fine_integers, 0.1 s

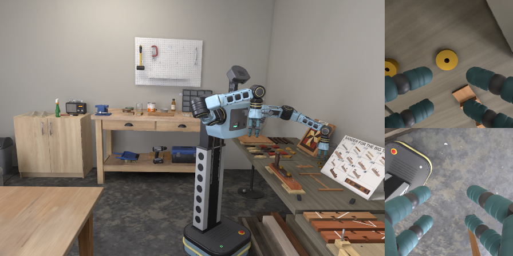R 391 -251 348, 0 0 -100, 53 -85 0, 37, tips 18 -26 131, 19 26 131, -19 26 131, -19 -26 131. L 496 532 59, -1 -1 -100, 30 -95 0, 28, tips 19 22 109, 19 -22 109, -19 -22 109, -19 22 109. Base. Camera 1127 -1457 660, -69 70 -21, 70 71 4
39115,-25107,34753,-30184,-8656,-24,3657,1847,-2649,13085,1857,2628,13126,-1857,2609,13090,-1857,-2625,13086,49639,53203,5875,30978,4833,-158,2804,1861,2237,10925,1857,-2187,10889,-1857,-2240,10872,-1857,2193,10909,0,0,0

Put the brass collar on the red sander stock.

39089,-25118,34756,-30172,-8651,-16,3683,1886,-2696,13121,1857,2703,13172,-1857,2653,13108,-1857,-2701,13111,49984,53712,5295,30958,5200,41,2948,1861,2307,10904,1857,-2238,10909,-1857,-2305,10902,-1857,2331,10899,2,-3,-1
